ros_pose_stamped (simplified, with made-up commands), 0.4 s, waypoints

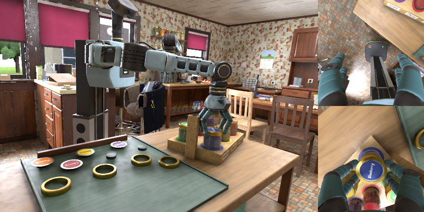R 594 -270 111, 0 0 -100, -90 -44 0, 55, tips 19 -35 130, 19 37 131, -19 37 131, -19 -35 131. L 319 102 259, 0 0 -100, 0 -100 0, 112, tips 19 66 131, 19 -66 131, -19 -66 131, -19 66 131. Base. Camera 587 -1066 340, -25 95 -19, 96 27 5
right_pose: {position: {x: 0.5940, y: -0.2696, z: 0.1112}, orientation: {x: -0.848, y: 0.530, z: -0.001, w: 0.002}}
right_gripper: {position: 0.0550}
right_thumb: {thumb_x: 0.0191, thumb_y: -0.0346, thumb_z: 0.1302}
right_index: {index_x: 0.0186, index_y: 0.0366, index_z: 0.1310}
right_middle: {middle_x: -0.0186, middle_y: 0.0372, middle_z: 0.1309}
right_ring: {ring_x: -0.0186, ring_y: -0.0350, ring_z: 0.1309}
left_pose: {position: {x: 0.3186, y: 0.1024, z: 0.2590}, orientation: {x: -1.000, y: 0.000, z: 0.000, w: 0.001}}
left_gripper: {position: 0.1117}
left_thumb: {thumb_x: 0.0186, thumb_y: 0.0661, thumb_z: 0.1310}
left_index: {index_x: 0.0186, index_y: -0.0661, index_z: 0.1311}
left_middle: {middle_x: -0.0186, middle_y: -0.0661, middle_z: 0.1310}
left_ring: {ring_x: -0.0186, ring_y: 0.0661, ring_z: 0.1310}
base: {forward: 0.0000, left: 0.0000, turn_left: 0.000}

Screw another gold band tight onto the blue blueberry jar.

right_pose: {position: {x: 0.5936, y: -0.2696, z: 0.0992}, orientation: {x: -0.645, y: 0.764, z: 0.001, w: -0.003}}
right_gripper: {position: 0.0400}
right_thumb: {thumb_x: 0.0182, thumb_y: 0.0002, thumb_z: 0.1173}
right_index: {index_x: 0.0186, index_y: -0.0153, index_z: 0.1071}
right_middle: {middle_x: -0.0186, middle_y: -0.0149, middle_z: 0.1070}
right_ring: {ring_x: -0.0186, ring_y: 0.0151, ring_z: 0.1072}
left_pose: {position: {x: 0.3192, y: 0.1026, z: 0.2587}, orientation: {x: -1.000, y: 0.000, z: 0.001, w: 0.001}}
